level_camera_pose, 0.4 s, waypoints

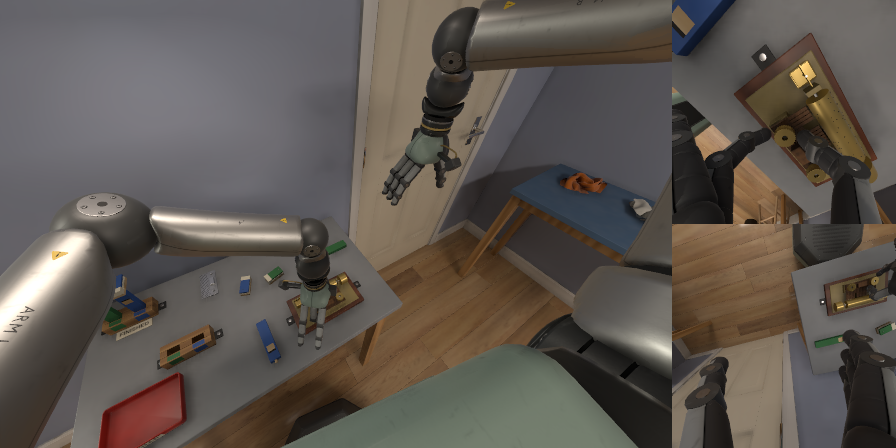R 205 345 466, 0 100 0, -94 0 -34, 126, tips 0 -75 145, 23 74 147, 0 74 147, -23 74 147. L -51 639 284, 0 100 0, 17 0 99, 29, tips 0 24 145, 23 -103 129, 0 -22 146, -23 -103 129. Base. Camera 696, 0 71 70, 100 0 0
R551586367500600500406500466126t500500500i500500500m500500500r500500500 L487660321500600500517500599029t500500500i500500500m500500500r500500500 B500500500

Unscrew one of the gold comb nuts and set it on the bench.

L487659321500600500516500599019t500495500i500501500m500505500r500501500
